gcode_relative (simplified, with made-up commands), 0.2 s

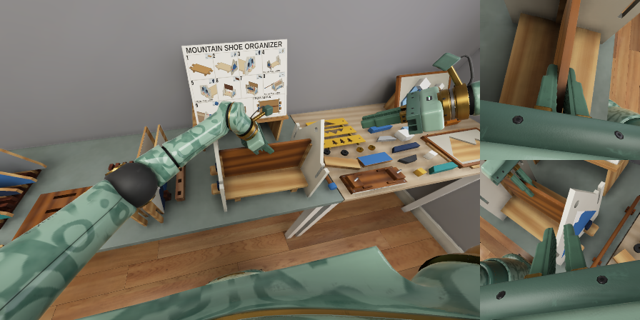R 397 -413 361, 54 54 -65, 71 -71 0, 12. L 495 -198 195, -2 -64 -76, -100 2 0, 9. Base. Camera 126 -15 629, 61 -12 -78, -19 -98 0

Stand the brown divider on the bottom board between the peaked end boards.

T2 G91 G1 X0.0 Y0.0 Z-2.7 A0.0 B0.0 C0.0 S0.1
